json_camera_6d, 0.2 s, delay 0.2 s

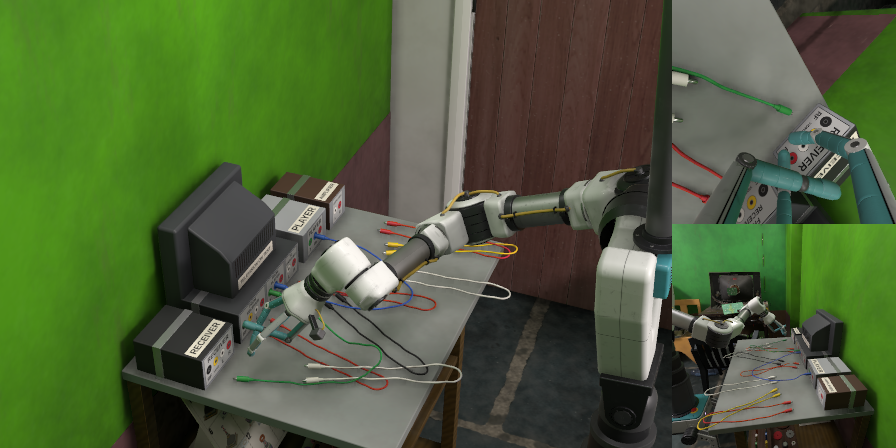R -160 253 2106, -60 62 51, -79 -55 -27, 41, tips 0 53 154, 11 6 199, -12 7 199. Base. Camera 1454, -1 -83 -56
{"arm": {"position": [-0.160, 0.253, 2.106], "rotation": [-0.112, 0.562, -0.819, -0.794, -0.547, -0.266], "gripper": 0.041, "thumb": [0.000, 0.053, 0.154], "index": [0.011, 0.006, 0.199], "middle": [-0.012, 0.007, 0.199]}, "base": [0.000, 0.000, 0.000]}

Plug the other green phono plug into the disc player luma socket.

{"arm": {"position": [-0.166, 0.275, 2.090], "rotation": [-0.086, 0.562, -0.823, -0.791, -0.541, -0.286], "gripper": 0.041, "thumb": [0.000, 0.053, 0.154], "index": [0.012, 0.007, 0.200], "middle": [-0.012, 0.006, 0.199]}, "base": [0.000, 0.000, 0.000]}
